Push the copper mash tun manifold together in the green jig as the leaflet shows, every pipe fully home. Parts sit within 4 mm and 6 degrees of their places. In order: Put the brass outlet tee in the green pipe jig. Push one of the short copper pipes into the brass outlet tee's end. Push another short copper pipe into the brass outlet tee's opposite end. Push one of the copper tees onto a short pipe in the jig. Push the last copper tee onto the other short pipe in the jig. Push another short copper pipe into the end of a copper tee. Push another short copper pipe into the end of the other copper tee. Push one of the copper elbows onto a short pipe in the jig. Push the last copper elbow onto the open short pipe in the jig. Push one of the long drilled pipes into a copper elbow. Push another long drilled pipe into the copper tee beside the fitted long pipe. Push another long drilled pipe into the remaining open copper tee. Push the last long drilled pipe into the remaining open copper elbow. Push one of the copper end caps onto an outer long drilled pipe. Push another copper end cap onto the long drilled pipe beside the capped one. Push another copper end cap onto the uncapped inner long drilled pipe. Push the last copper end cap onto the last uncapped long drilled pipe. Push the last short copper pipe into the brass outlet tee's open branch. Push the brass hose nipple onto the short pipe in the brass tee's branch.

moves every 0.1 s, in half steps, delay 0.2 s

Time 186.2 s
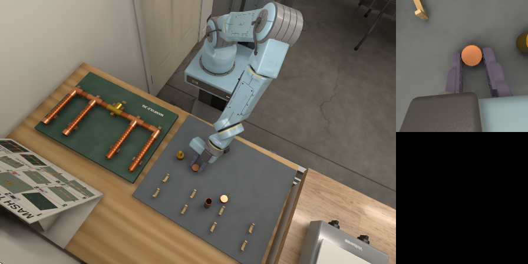C561 R516718327456577453427500568026e560608385

hold
hold
hold
R500494500
R498484499500498500500
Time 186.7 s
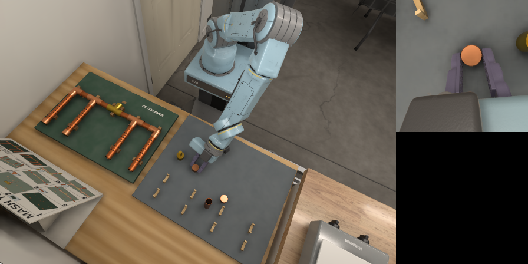C561 R516718327456577453427500568025e559608385

R496468502501498498500
R489454505505498496500
R476440513512498489500
R462432520519498484500
R450436526525496478500
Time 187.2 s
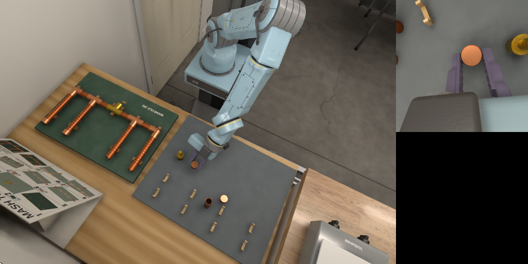C561 R513708328460580456426500567025e560602392

R443442529530494475500e465474519
R430450534534494472500e433478509
R418460541538494473500e419488497
R408472548541494470500e409504483
R403488552541494470500
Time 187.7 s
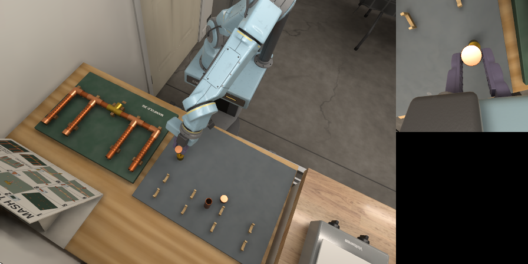C561 R496693337484596479422500562025e549596396

R395496553543492469500
R396500552543492469500
R396502555543494469500
R398506556542494471500
R403516552542494471500
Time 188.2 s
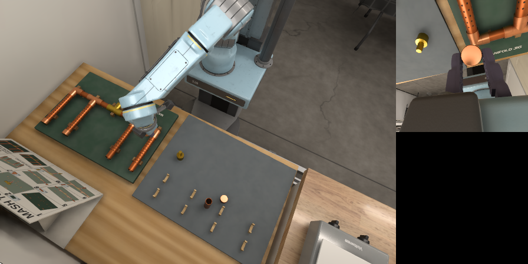C561 R469690351512598518417500556025e521606387

R408532548544494472500
R415548545543492474500
R427562539542492475500
R437566534536494479500
R453560526529496483500
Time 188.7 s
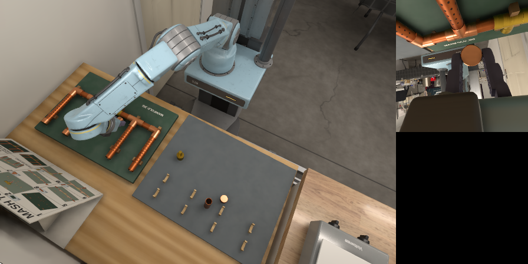C561 R445700364531577555413500550025e491633379

R470544518520498489500
R485528507509498494500
R496514502
R500506500
R500502500502500501500
